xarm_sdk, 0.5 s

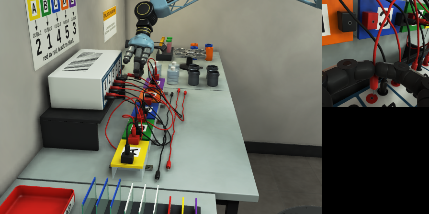R 832 162 147, -18 61 -78, -32 71 63, 0, tips 0 -13 157, 30 125 157, 0 8 158, -30 124 157. Base. Camera 214 1235 550, 39 -83 -39, -90 -44 2
arm.set_servo_cartesian([831.6, 161.8, 146.6, 141.1, 4.0, -158.8])
arm.set_gripper_position(0)
arm.move_thumb(0.0, -13.0, 156.5)
arm.move_index(30.3, 124.8, 156.9)
arm.move_middle(0.0, 8.4, 158.3)
arm.move_ring(-30.3, 124.2, 157.4)
base.move(0.0, 0.0, 0.0)

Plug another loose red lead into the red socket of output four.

arm.set_servo_cartesian([835.7, 170.0, 131.5, 140.9, 3.8, -159.7])
arm.move_thumb(0.0, 1.3, 147.6)
arm.move_index(30.3, 125.8, 156.0)
arm.move_middle(0.0, -14.1, 142.7)
arm.move_ring(-30.3, 128.0, 153.8)
base.move(0.1, 0.0, 0.0)
